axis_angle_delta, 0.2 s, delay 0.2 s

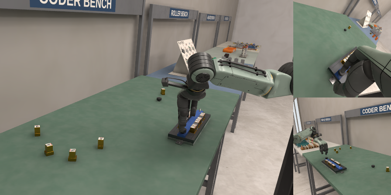R 447 -277 949, 0 0 -100, -65 -76 0, 22, tips 20 27 149, 20 84 150, 8 52 90, -13 48 80. Base. Camera 1103 350 1323, -59 -75 -31, -80 59 9

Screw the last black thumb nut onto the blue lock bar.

position: -4.2 -7.1 0.0; rotation: 0.01 0.02 1.00 10.0; gripper: 2.2; thumb: 0.0 0.0 0.0; index: 0.0 0.1 0.0; middle: 0.0 0.1 -0.1; ring: 0.0 0.0 0.0
base: 0.0 0.0 0.0
